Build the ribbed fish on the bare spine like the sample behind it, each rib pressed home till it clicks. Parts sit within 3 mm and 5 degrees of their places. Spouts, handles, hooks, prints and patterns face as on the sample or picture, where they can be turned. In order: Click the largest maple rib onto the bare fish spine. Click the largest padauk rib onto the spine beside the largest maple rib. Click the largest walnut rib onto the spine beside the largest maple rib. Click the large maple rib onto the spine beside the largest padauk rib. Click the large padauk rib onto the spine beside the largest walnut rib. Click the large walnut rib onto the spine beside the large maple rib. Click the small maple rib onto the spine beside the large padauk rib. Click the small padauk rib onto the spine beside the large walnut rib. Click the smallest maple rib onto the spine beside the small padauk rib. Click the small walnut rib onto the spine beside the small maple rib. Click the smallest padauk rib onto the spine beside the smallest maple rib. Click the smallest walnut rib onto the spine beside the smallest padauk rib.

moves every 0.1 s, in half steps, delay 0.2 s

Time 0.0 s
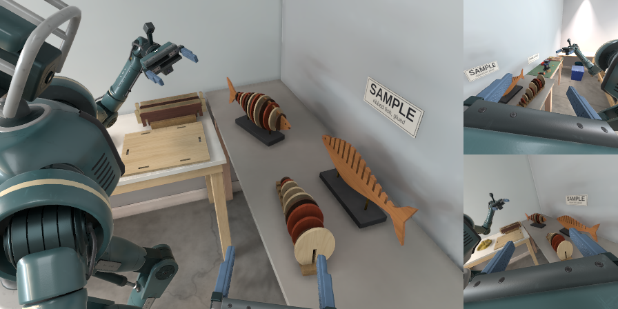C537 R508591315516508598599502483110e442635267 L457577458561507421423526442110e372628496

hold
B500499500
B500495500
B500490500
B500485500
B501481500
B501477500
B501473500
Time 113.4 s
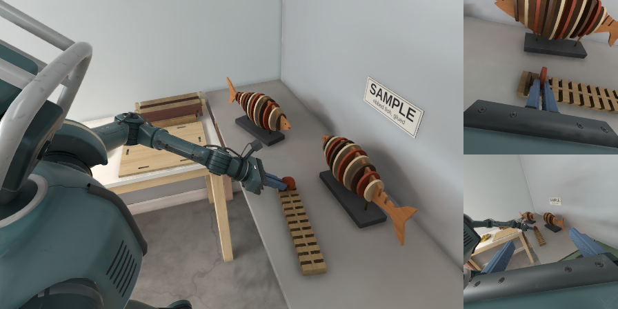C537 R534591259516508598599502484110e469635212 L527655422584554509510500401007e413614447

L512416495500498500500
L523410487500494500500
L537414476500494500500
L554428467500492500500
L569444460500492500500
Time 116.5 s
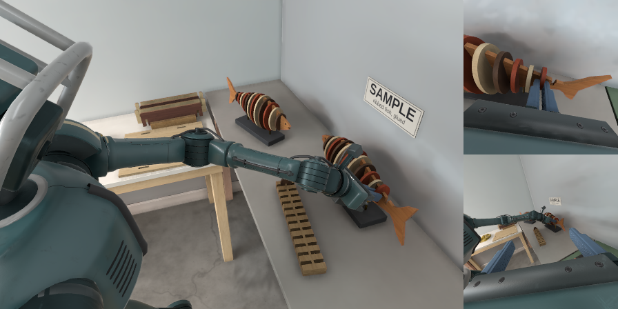C537 R534591259516508598599502484110e469635212 L579641390580555522527500404007e468612412

L500518500
L500522500
L500522500
L498530500498500504500
L498548500495500510500
L498562500495500516500
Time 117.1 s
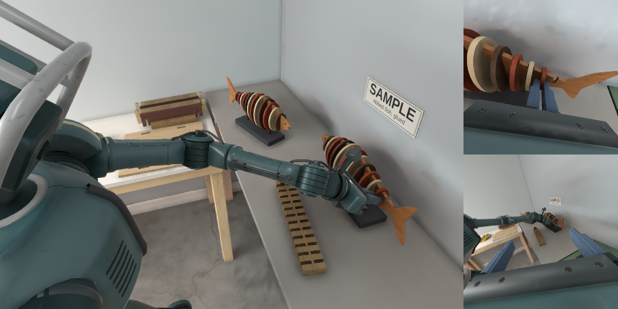C537 R534591259516508598599502484110e469635212 L579644390581554522526500404007e468614411

L496574502495500518500
L496576502
L496576502
L498564500495500516500
hold
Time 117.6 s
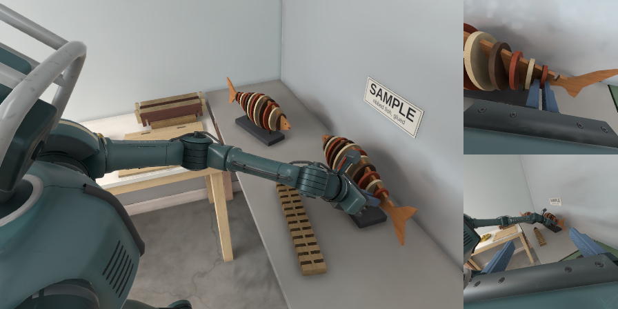C537 R533591259516508598599502484110e468635212 L579645390581555522527500404007e468614411

hold
L498542500497500510500
L498522500500500504500
L500508500500500502500
L500496500500500500500
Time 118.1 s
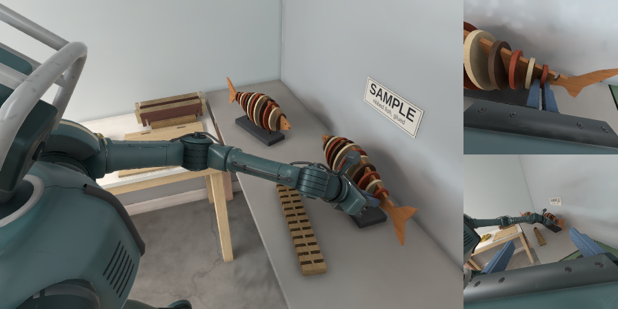C537 R534591259516508598599502484110e469635212 L579645390580555522527500404007e468614411

L500494500500500498500
hold
hold
hold
L500494500500500498510
L500494500500500498507
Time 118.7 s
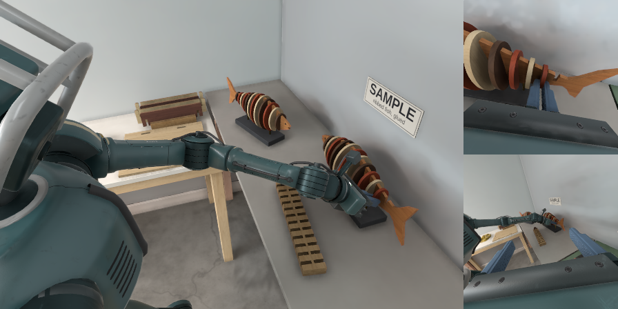C537 R534591259516508598599502484110e469635211 L579645390580555522527500404007e468614411

hold
hold
L498500500
L494486498
L492468498
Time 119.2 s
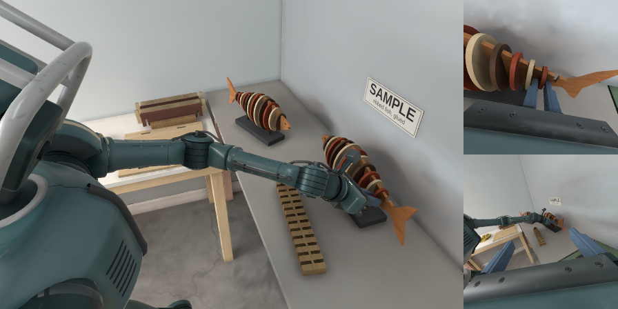C537 R534591259516508598599502484110e469635211 L579644390581555522527499404014e468614412

L488452497
L480444499
L459452516
L438470534500502500500
L425484550500506500500
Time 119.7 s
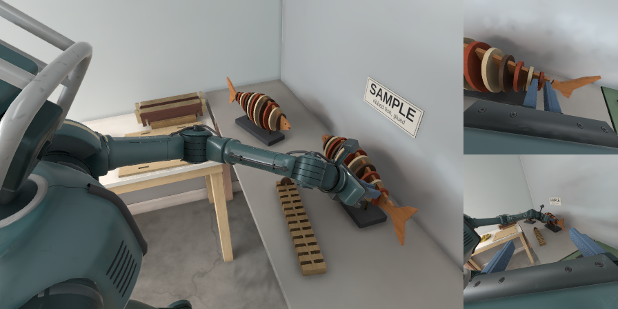C537 R534591259516508598599502484110e469635211 L575633389581554522527499404014e466610418

L418492557500508500500
L414500559500508500500
L414502561500508500500
L414502561500508502500
L414504561500508502500
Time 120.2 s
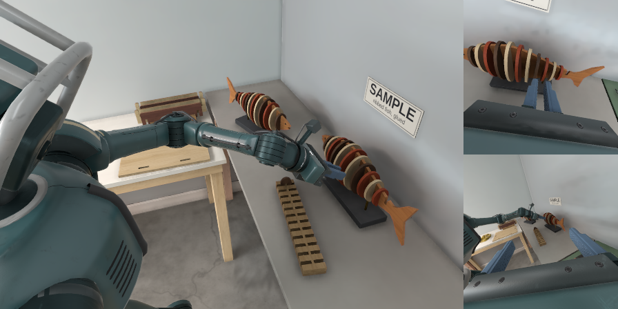C537 R534591259516508598599502484110e469635212 L554630403582554518521500402014e445610437

L416512561500508500500
L420522559500508500500
L424534558500506500500
L435550554500506500500
L455570543500506500500
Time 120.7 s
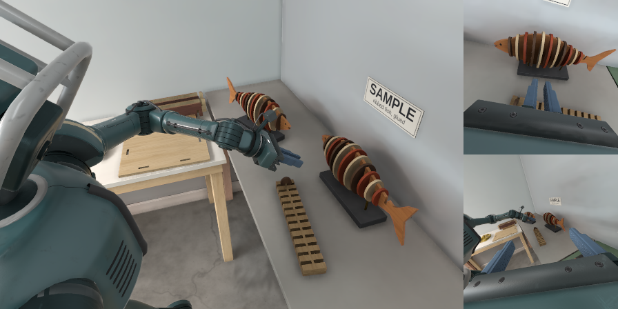C537 R534591259516508598599502484110e469635212 L532633419583554512514500401014e417606449

L474578531500506500500
L493566516
L502548508
L504526502
hold
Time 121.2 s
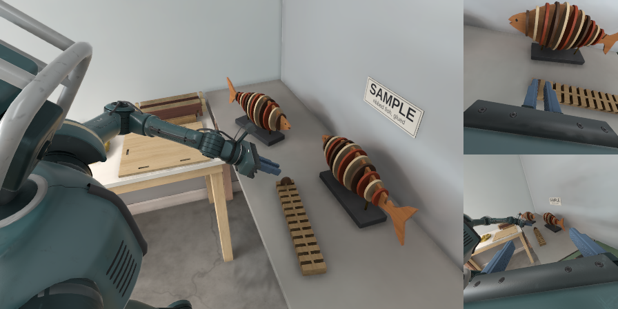C537 R534591259516508598599502484110e469635211 L524651428584554508510500400014e408609449

hold
hold
L506514498
L510530499
L512540499
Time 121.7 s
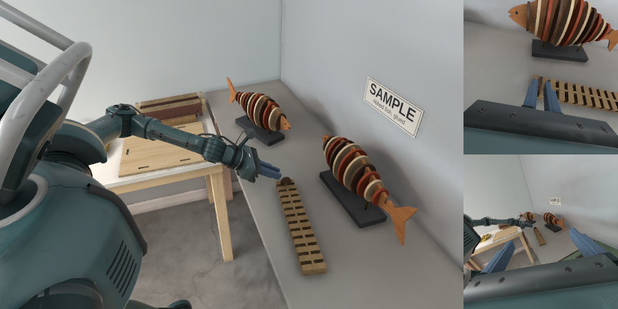C537 R534591259516508598599502484110e469635212 L525654428584554508510500400014e409610449

L510536501
L506522500
hold
hold
hold
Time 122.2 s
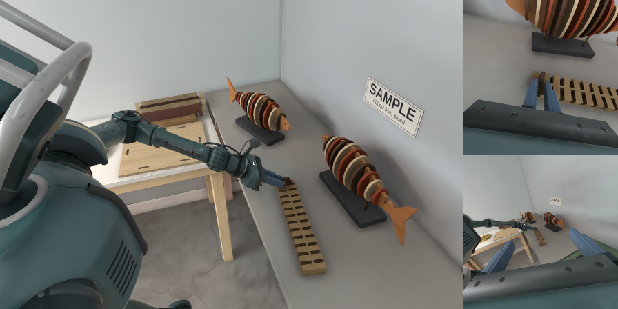C537 R534591259516508598599502484110e469635211 L526660428584554508510500400014e411614447

L500500500500500500487
hold
hold
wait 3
L500490500
L500474500
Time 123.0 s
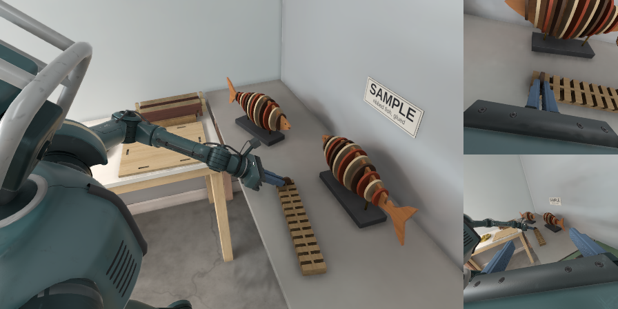C537 R534591259516508598599502484110e469635212 L526660428584554508510500400007e411614447

L500452500
L502434498
L510418495500498500500
L521408485500496500500
L536410472500494500500
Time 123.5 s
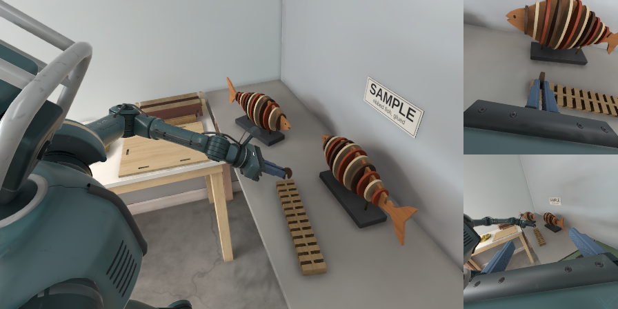C537 R534591259516508598599502484110e469635212 L528643427584554509511500401007e411608449

L553422459500494500500
L565440448500492500500
L574456440500492500500
L578472439500492500500
L582484435500492500500
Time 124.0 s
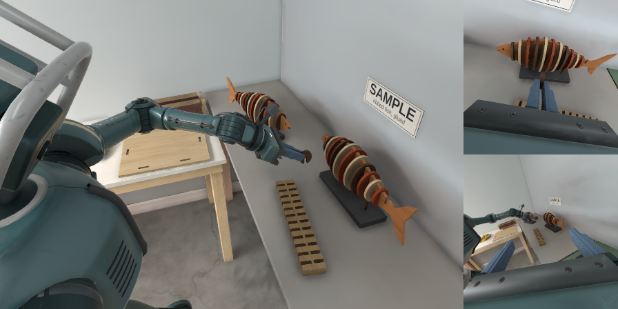C537 R534591259516508598599502484110e469635212 L542627416583554514517500401007e431606445

L582494433500494500500
L582498433500494498500
L582500435500492498500
L582504433500492500500
L580508435500494500500
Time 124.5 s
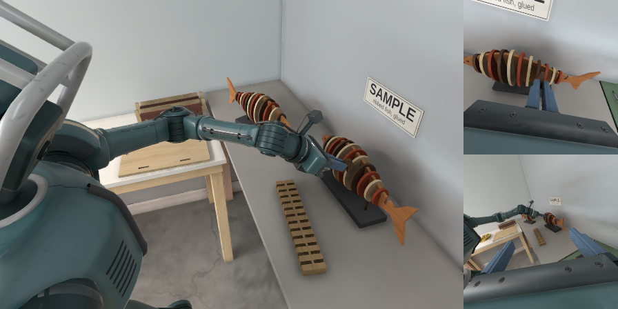C537 R534591259516508598599502484110e469635211 L564625398582554519523499403007e457606429

L578510437
L561518452500498498500
L534528474
L510528493
L502514500
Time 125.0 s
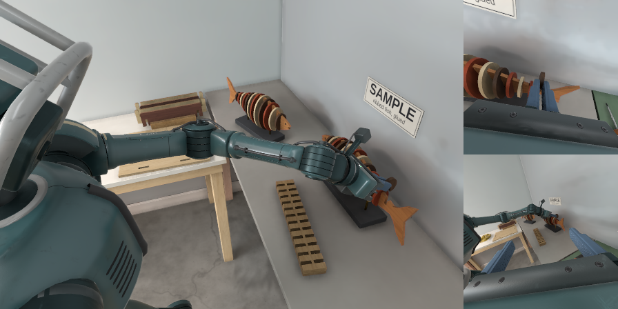C537 R534591259516508598599502484110e469635211 L581629384581554522527500404007e472606409

hold
hold
L498512500
L498524500500500502500
L498532500
L500532500
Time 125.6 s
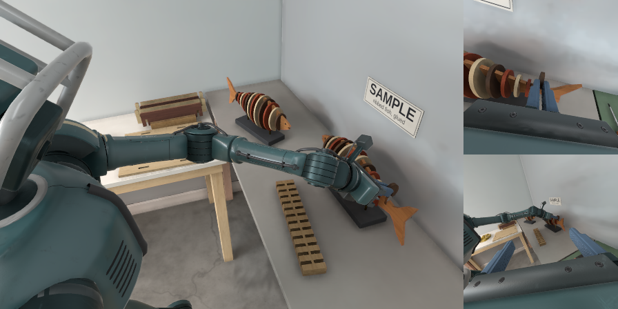C537 R534591259516508598599502484110e469635211 L581633384581555522527499404007e471608409

L500532500
L500526500
L500520502
L500504500
hold
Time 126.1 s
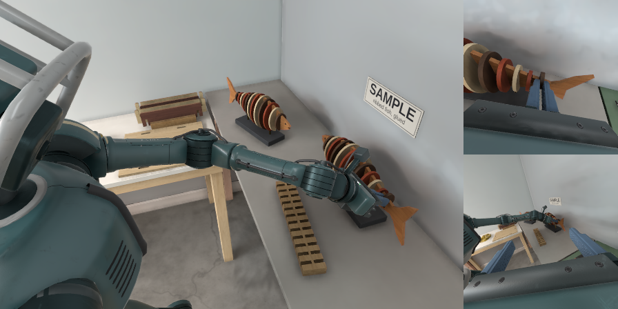C537 R534591259516508598599502484110e469635212 L581640384581555522527500404007e471611408

hold
L500502500
L500506500
L500514500
L500518500500500502500
L498530500500500506500
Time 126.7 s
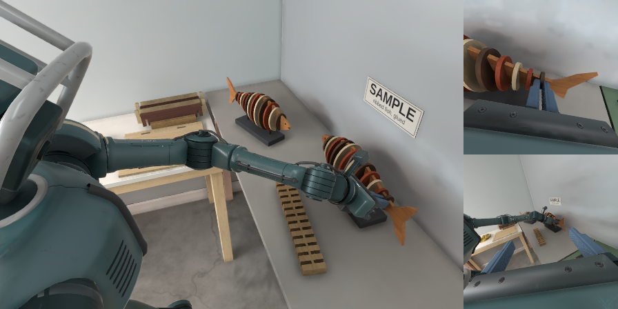C537 R534591259516508598599502484110e469635212 L581641384581555522527500404007e471612408

L498546500497500510500
L498560500495500514500
L498572500495500518500
L496576500
hold
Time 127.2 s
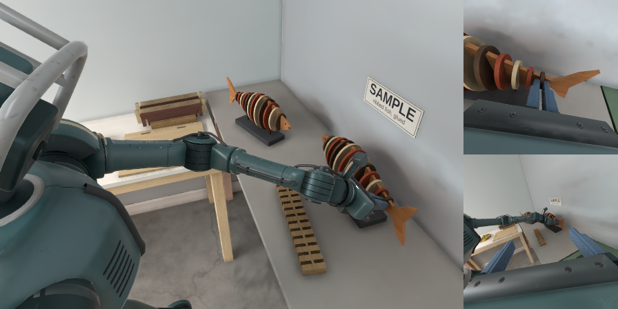C537 R533590259516508598599502484110e468635212 L581642384581554522527500404007e471612407

hold
hold
L500538500497502510500
L500520500500502504500
L500506500500500502500
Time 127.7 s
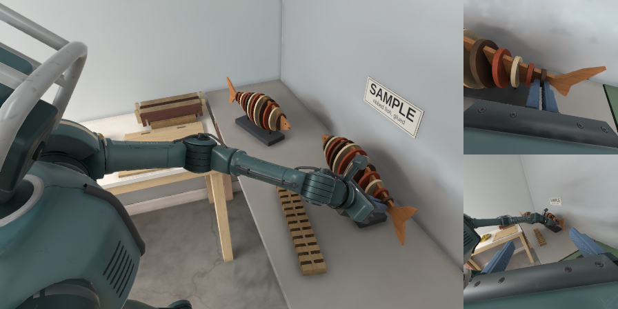C537 R533591259516508598599502484110e469635212 L581644384580555522527500404007e471613407

L500496500500500500500
L500494498500500498500
hold
hold
hold
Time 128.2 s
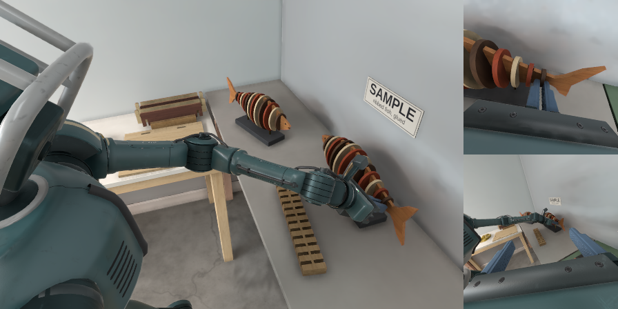C537 R534591259516508598599502484110e469635211 L581644384580555522527500404007e471613407

L500494500500500498510
L500494500500500498507
hold
hold
L496494500
L492476498
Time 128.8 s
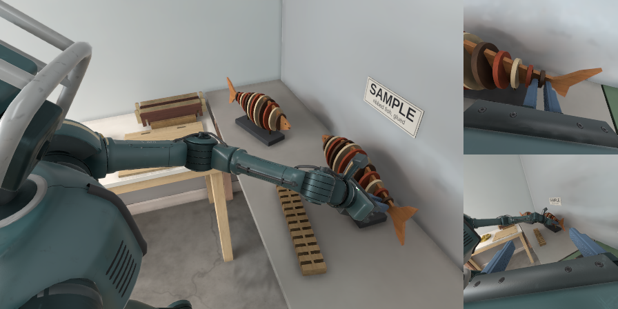C537 R534591259516508598599502484110e469635211 L581643384581555522527500404014e471612407

L488458497
L484444495
L474434492
L464426492
L453422487
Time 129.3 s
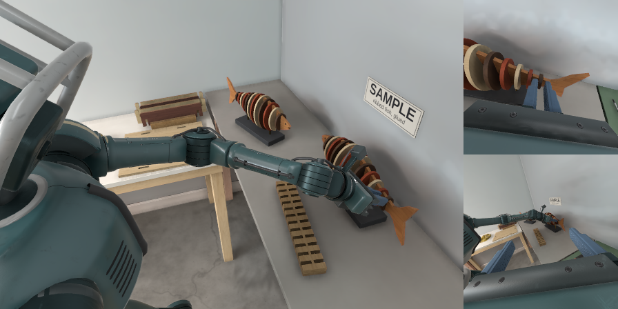C537 R534591259516508598599502484110e469635211 L578633383581554522527500404014e470608412

L445422485500500502500
L439422484
L439422484500500502500
L449436487
L463452488500500502500
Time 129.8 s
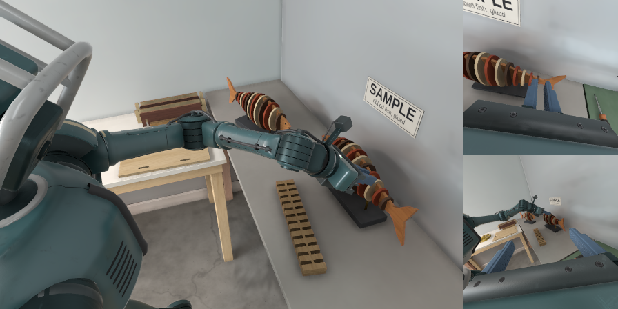C537 R534591259516508598599502484110e469635212 L564612379581555522526500404014e468600419

L478474493
L490490497
hold
hold
L502500500
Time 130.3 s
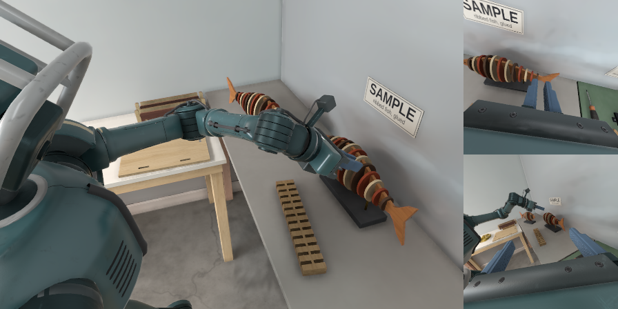C537 R534591259516508598599502484110e469635212 L556603377580556522526500404014e467597420

hold
hold
hold
hold
hold
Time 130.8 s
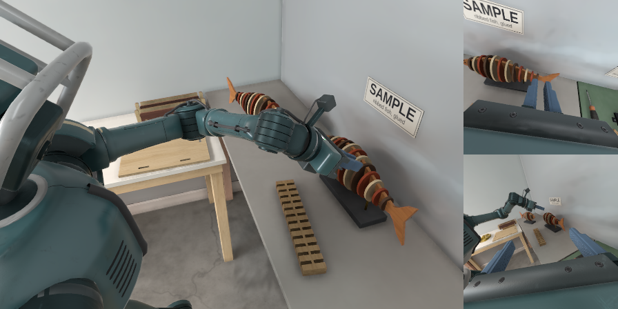C537 R534591259516508598599502484110e469635212 L557603377580556522526500404014e467597420

hold
hold
hold
hold
hold
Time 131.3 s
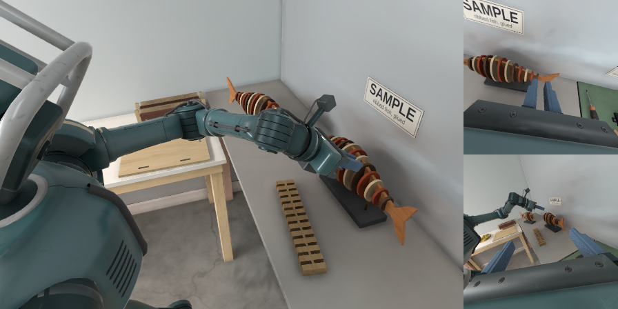C537 R534591259516508598599502484110e469635211 L557603377580556522526500404014e467597420

done
